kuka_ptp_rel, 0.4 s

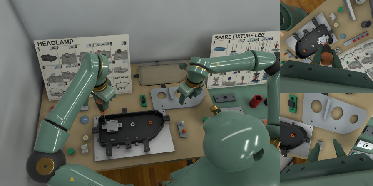R joints 135 29 -102 109 -98 101 -151, 479 -97 129, 1 0 -100, 27 -96 0, 44. L joints 144 48 -102 96 -111 130 122, 518 269 229, 0 0 -100, 86 51 0, 29. Torso joints 170. Base. Camera 89 314 902, 52 -24 -82, -37 -93 4

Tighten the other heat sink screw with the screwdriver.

L: PTP_REL {A1 -2.63, A2 1.20, A3 2.59, A4 0.20, A5 -3.29, A6 1.76, A7 26.12}
L: GRIP(0.1)
